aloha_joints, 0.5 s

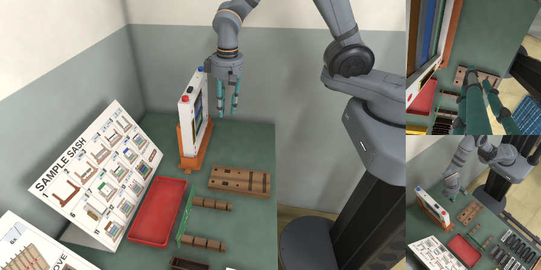R joints 36 -33 25 113 -12 49 17, 521 -106 999, 0 1 -100, -54 -84 -1, 37. Torso joints 821. Base. Camera 478 600 1468, 14 -76 -64, -99 -15 -3
[0.624, -0.577, 0.434, 1.979, -0.212, 0.847, 0.290, 0.29, 0.821, 0.000, 0.000, 0.000]

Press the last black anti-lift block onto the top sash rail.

[0.598, -0.383, 0.492, 1.429, -0.416, 1.455, -0.053, 0.22, 0.821, 0.000, 0.000, 0.000]
